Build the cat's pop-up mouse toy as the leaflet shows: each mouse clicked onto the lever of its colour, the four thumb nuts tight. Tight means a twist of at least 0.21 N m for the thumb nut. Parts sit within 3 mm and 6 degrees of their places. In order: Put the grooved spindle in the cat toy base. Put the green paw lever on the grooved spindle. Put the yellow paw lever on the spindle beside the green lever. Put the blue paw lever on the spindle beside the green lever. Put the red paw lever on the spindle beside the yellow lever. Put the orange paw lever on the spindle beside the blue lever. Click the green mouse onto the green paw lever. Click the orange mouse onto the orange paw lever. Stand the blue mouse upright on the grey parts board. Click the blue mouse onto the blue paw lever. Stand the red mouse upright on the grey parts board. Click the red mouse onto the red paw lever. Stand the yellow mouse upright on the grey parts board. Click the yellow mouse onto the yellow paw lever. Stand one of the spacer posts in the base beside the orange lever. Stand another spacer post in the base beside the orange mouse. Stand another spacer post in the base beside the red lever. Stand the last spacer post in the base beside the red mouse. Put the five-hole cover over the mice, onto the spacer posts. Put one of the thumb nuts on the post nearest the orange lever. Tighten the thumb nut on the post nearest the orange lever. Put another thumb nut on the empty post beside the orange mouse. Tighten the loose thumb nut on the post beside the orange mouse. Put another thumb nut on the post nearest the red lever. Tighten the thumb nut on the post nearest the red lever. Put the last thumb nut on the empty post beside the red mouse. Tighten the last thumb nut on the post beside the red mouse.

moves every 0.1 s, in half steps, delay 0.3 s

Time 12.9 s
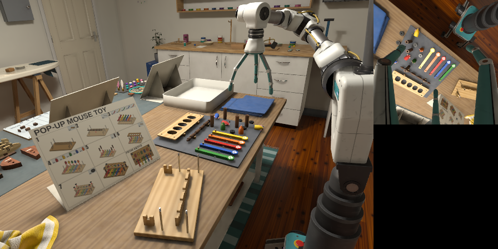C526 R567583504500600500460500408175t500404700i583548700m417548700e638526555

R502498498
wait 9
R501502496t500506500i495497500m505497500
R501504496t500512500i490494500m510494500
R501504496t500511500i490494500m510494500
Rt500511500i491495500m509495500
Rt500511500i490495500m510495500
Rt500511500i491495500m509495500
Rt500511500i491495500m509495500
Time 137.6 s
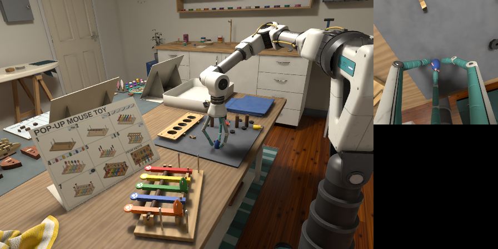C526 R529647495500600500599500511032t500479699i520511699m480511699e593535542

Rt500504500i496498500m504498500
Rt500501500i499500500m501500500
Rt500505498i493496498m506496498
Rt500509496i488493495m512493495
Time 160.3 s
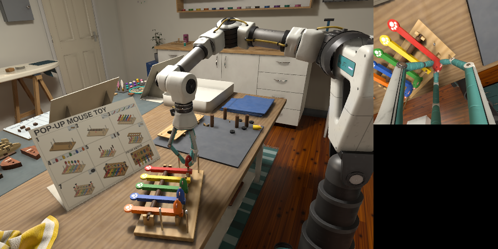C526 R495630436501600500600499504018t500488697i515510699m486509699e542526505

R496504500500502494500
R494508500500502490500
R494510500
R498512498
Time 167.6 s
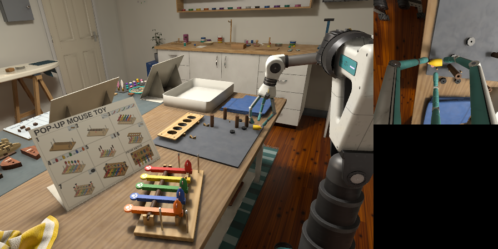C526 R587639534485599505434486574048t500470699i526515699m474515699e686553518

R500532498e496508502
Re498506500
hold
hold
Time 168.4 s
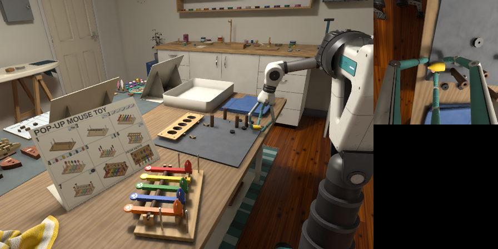C526 R587648534484599505433486573048t500470699i526515699m474515699e685555518

Rt500508500i493496500m507496500
Rt500512500i490494500m510494500
Rt500503499i497498499m503498499
Rt500502499i496498499m504498499
R500498498t500504499i494497499m506497499
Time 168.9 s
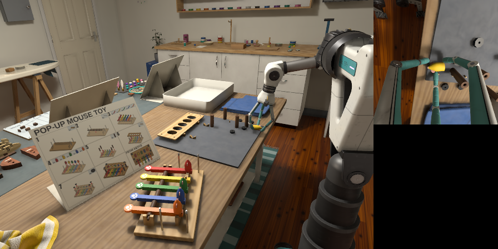C526 R587648534485599505433486573037t500476699i522513699m479512699e684555519

hold
Rt500503500
Rm506497498
Ri496499499
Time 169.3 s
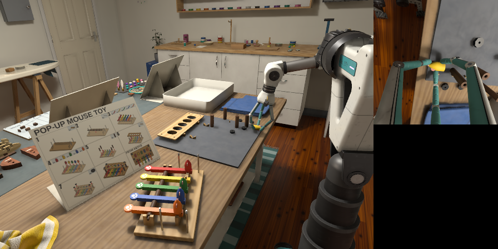C526 R587648534485599506433486573028t500480699i518510699m482510699e684555519

hold
hold
hold
hold
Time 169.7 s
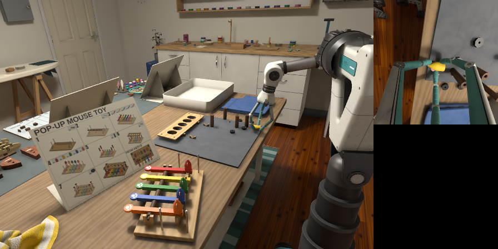C526 R587648534485599506433486573027t500481699i518509699m482510699e684555519

R502500498
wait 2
R502474498
R496448494498502498500
R468434468484510492500i495500499e460490535
R437438437466520482500e409488573
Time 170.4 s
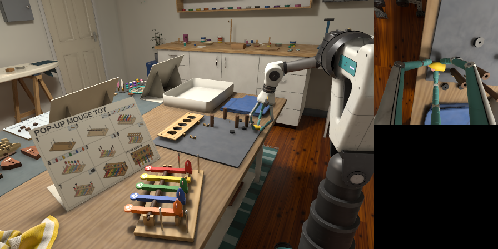C526 R587647534485599505433486573027t500481699i518509699m482510699e684554519

R407458411452528473500e357480604
R393478397444532465500e317456614
R389490389443534459500e295440605
R386498386443534455500
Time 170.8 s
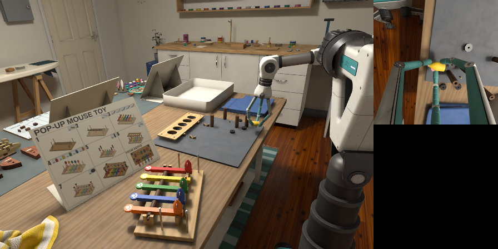C526 R582639528490599495438498578027t500481699i518510699m482510699e679553523

R384500384445534453500
R386504384447532451500e282478533
R384506384447532449500e292506511
R386510382449530447500e300534491
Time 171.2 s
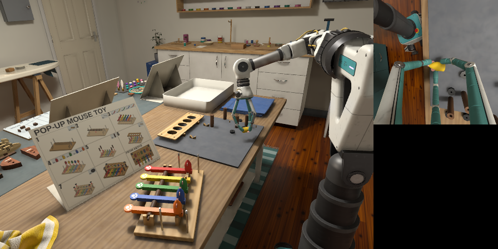C526 R565637508510593464458537583027t500481699i517510699m482510699e647544541

R386514380449528445500
R394524383453524445500
R417540407463518456500
R447552437478512472500
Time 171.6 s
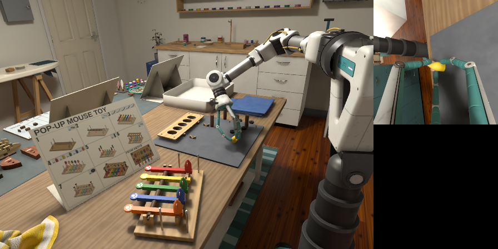C526 R547637487527572436489568572027t500481699i517510699m482510699e611542545

R476548466488506486500
R492536486
hold
hold
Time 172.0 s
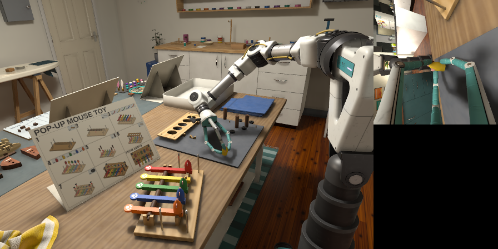C526 R534642472535550421513581557027t500481699i517510699m482510699e584554538

Rt500501500m506499499
hold
hold
Ri498500499m503500499
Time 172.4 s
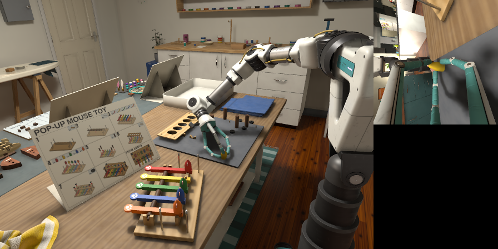C526 R533646471536548420515582556027t500480699i517509699m481510699e581558536

Rt500501500i500501500m500499500
Rt500499500i501501500m499500500
Rt500498500i502501500m499501500
Rt500497500i502502500m499502500
Rt500497500i503502500m498502500
Ri503503501
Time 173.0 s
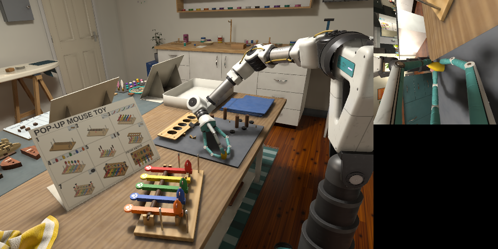C526 R533646471535549420515582556029t500480699i517509699m480509699e581558536

Ri504503501m499500500
hold
hold
Ri504503501
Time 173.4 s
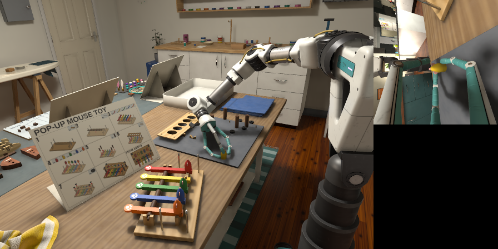C526 R533646471535549420515582556034t500476699i519510699m478512700e581558536

R502496498i504504501
R500486500504500502500t500496500i507506501m498502500
R498468504512500506500i508507500
R500454502530500514500t500499500i505505500m500501500
R506450498554500523500i498499500e548412529
R510454490574500531500i496497500e558408529
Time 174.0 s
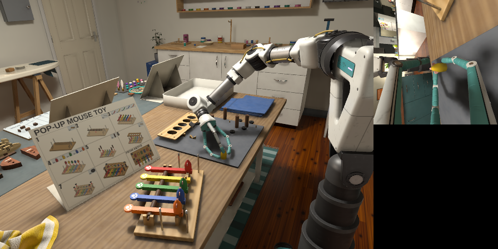C526 R533645472535550421514581557041t500473699i524514700m476512700e582557536

R512462484587500539500e550416521
R512472480591498541500
R510476478591498541500i499499500
R508480480580500537500
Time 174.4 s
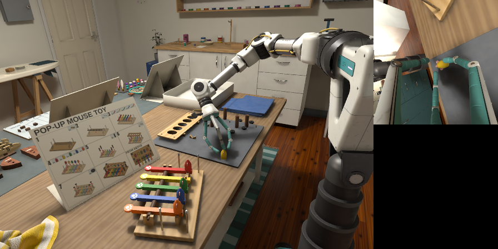C526 R534640473527576441505561579041t500474699i524514699m477513700e589545540

R506484484566500533500e450456479
R502488490546500523500e460484483
R500494494528500514500e476498492
hold
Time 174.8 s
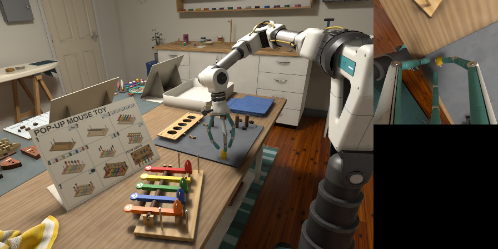C526 R534638472508598484495516599040t500474699i523513699m477513700e589533540

hold
hold
R502496498500500500500
R502500498
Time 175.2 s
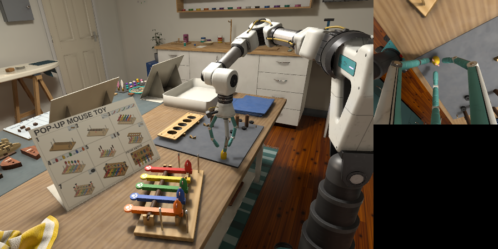C526 R534637473500600500495500600040t500474699i523513699m477513700e583531538

R504516498500494498500
R506536498498488498500
R506552498
R504554498500492500500t500503500i498499500m503499500
R502540498t500505500i496497500m505498500
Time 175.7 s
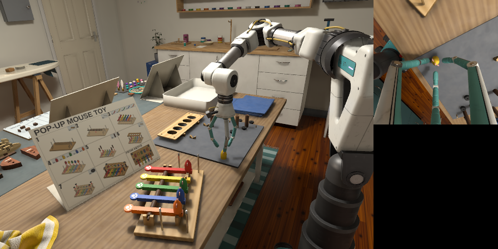C526 R534638473500600501494499600040t500474699i523513699m477513700e582531538

Rt500505500m505498500
Rt500505500i496498500m504497500
R502500498t500505500i496498500m504497500
Rt500505500i496498500m504497500
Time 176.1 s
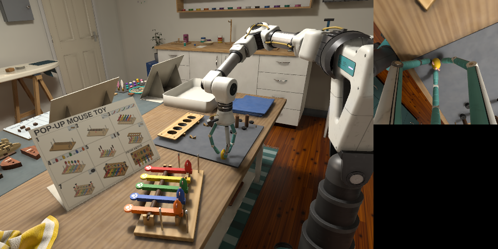C526 R534646473501600500489500599034t500477699i521512699m480512700e580535537

Rt500505500i496498500m505498500
Rt500503499i496498499m504498499
Rt500507497i490494496m510494496
Rt500511495i484491493m516491493
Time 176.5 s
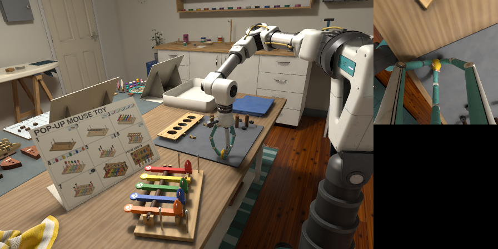C526 R534647473500600500488500599023t500483700i516510700m484509700e580535537

Rt500512496i484491494
R500484498t500521492i473484488m527484487
R500458498t500534485i457475476m543475475e516482506
R494432488500516500500t500539482i451472470m548472470e512472504
R482414472500544500500i451472469m548472469e496466496
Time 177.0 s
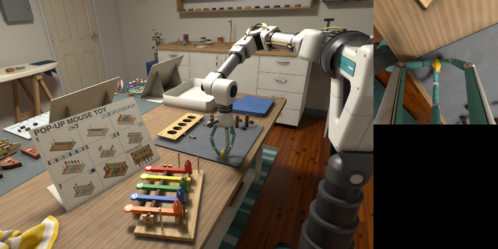C526 R534647473500600500488500599021t500484698i515509699m486508699e580535537

R467418456500572500500t500536483e472468484
R457434445500594500500i451472469m549471469e454470477
R451450439500606500500e442476469
R451462437500612500500e435482461
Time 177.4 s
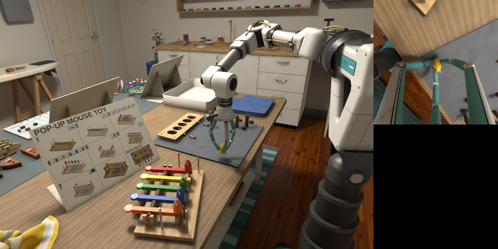C526 R533639471500600500497500600018t500486697i515509699m486508699e581531537

R449464437500614500500e439484463
R449466435500614500500e439482457
R449466435500614500500
R449466435500614500500
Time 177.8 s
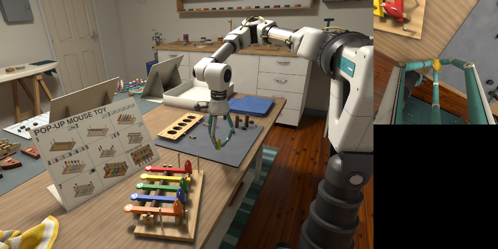C526 R525629463500600500551500586018t500486697i515509699m486508699e571527532

R451468435500614500500
R449466435500614502500e449482453
R449466437500614502500e451476449
R449466437498614502500e455476449
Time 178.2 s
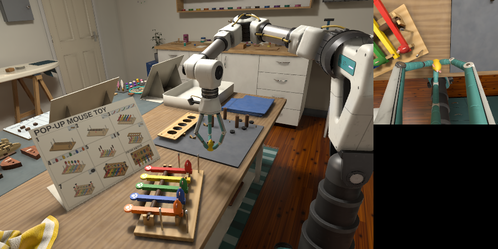C526 R517624452500600500593500537018t500486697i515509699m486508699e560524524

R449466437498616502500
R449466435498616500500
R451468435498614500500t500535484i450473469m549472469
R451472435498614500500
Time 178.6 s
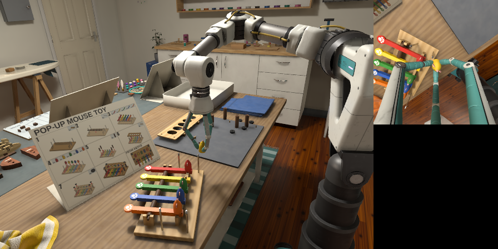C526 R508619442500600500596500473018t500486697i515509699m486508699e551520515

R453502439500606500500
R459548447500594500500e457518445
R471584460500570500500
R484594478
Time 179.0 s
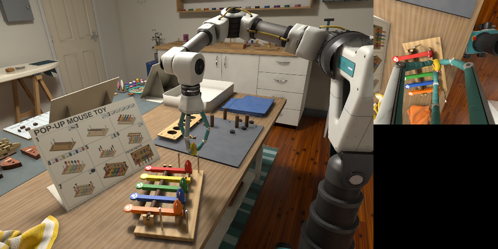C526 R499614432500600499560500420018t500487697i515509699m486508699e544517505

R494574490498518502500
R500542496
hold
hold
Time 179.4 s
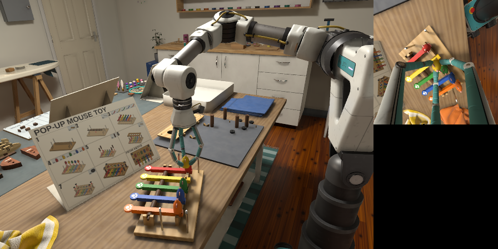C526 R493624424500600500520500402018t500487697i515509699m486508699e537521496

R502500498t500535485i449473468m550472468
hold
hold
R502498498502500500500
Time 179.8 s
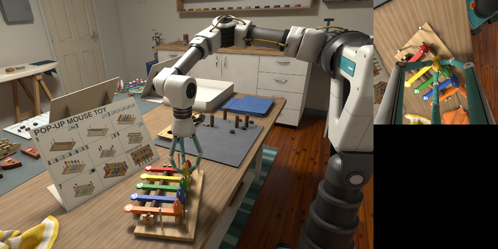C526 R493630424499600499517499402018t500487697i515509699m486508699e536524496

R502500500500500500500
R500504502494502500500
R500508504492502500500
R502510502
R502512500
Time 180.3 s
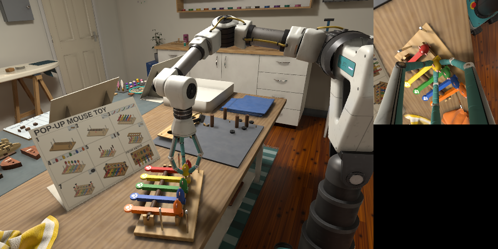C526 R493630424499600499517499402018t500487697i515509699m486508699e536524496

R502514496498500500500
R502514498
R502512498
R502510498
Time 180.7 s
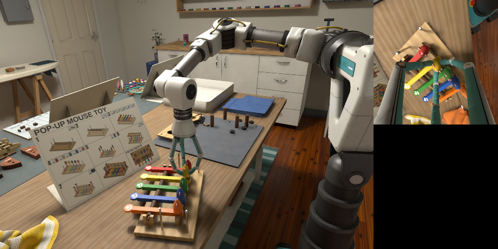C526 R493632425499600495516496401018t500487697i515509699m486508699e537526498

R502506498
Rt500534486m551473468
hold
hold
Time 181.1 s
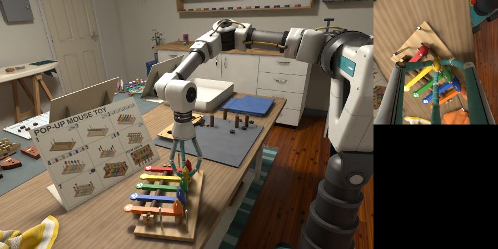C526 R493634425499600495516495401018t500487697i515509699m486508699e537528498

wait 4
R502504498
R502512498
R502518498
R502524498
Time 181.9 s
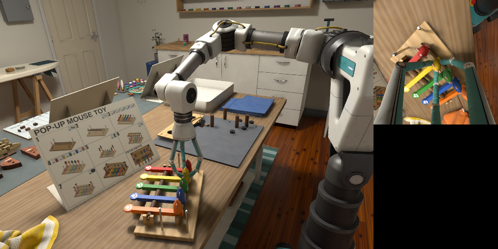C526 R493635425499600495516495401018t500487697i515509699m486509699e537528498

R502524498
Rt500537482i452472471m548471470
hold
R502518498t500528488i462478481m538478480
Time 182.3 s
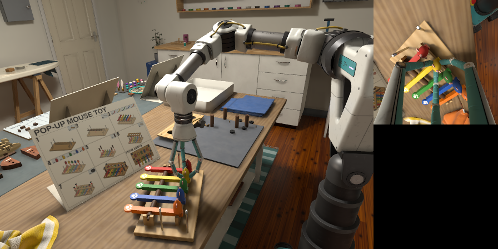C526 R493636425499600495516495401018t500487697i515509698m486509699e537529498

R502510498t500509497i486492495m514492495
R502502498t500498501i501500500m500501500
R502500498t500498501i501501500m499501500
Rt500498500i501501500m499501500
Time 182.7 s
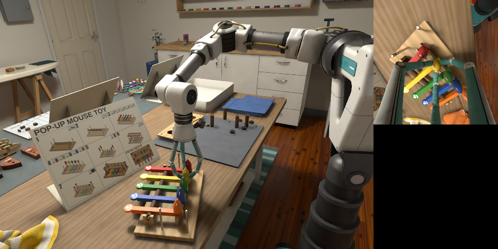C526 R493636425499600494516495401018t500487697i515509698m486508699e537529498

Rt500497500i501501500m499501500
Rt500494500i505502500m495504500
Rt500493501m495504500
R502498498t500494501m496502500
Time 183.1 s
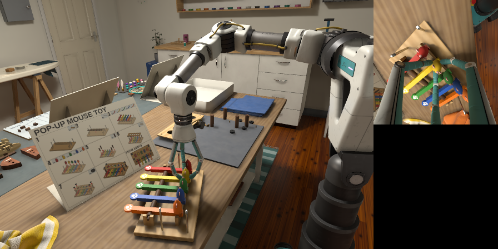C526 R493636425499600495516495401025t500483697i517511699m483510699e537529498

Rt500497501
R502494498t500498501i501500501
R502474498
R502448500e508466506
R504410506e516450514
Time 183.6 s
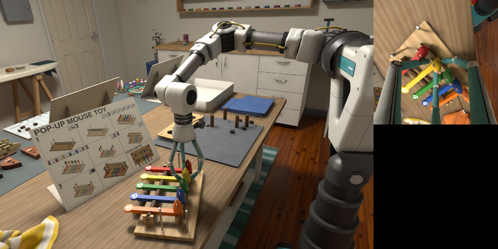C526 R493636425499600495516495401037t500475699i522513699m478513699e537529498

R508386522t500502500i497499500m502499500
R519390554t500504499i493497498m505497499
R529414590502502498500t500516495i479488492m520488493
R536450620t500503500i496497499m504498499
